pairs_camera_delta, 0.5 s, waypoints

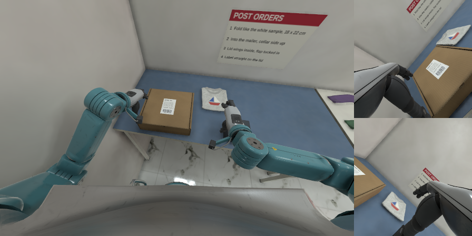R 202 -2 517, 7 7 100, 13 -99 6, 96, tips 15 -12 123, 21 106 124, 4 106 125. L -163 -47 531, -6 40 91, -24 88 -40, 96, tips 15 12 123, 21 -106 124, 4 -106 125. Base. Camera 620, 0 -56 -83

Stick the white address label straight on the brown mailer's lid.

done
